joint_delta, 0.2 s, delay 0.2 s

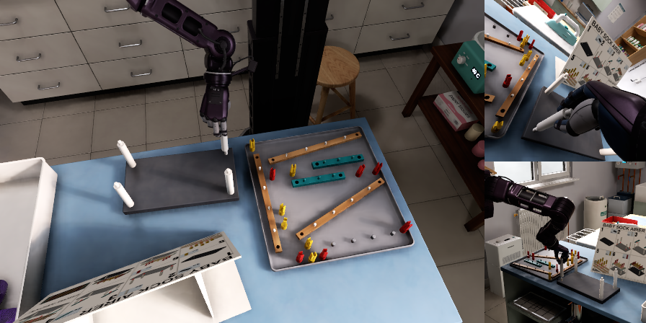R joints 61 73 -118 126 -2 -63 113, 351 -286 137, 3 -1 -100, 95 -30 3, 11, tips 12 26 105, 20 50 106, 5 49 105, -9 36 47, -18 35 43. Torso joints 896. Base. Camera 879 -307 809, -53 7 -84, 17 99 -3

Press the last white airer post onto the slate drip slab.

R500502501488511527498489t502513496i498491497m500496498r500500500l500500500 B500500500
